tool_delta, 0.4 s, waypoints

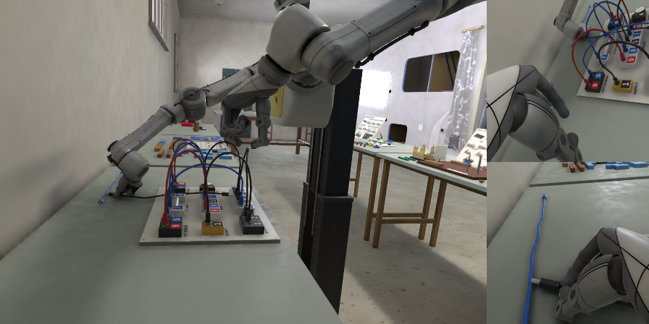R -464 397 1184, -59 80 11, 19 0 98, 0, tips 18 41 122, 20 56 124, 7 47 71, -11 45 63. L 10 96 643, 0 100 0, 81 0 -59, 12, tips 16 -30 122, 18 -71 124, 7 -47 80, -11 -43 71. Base. Camera 400, 1 20 98, 100 -5 0

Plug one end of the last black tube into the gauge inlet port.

R548516469498506503501t502518492i504482489m500501496r500502497 L500499500500500500501t501500500i500500500m500500500r500500499 B500500500
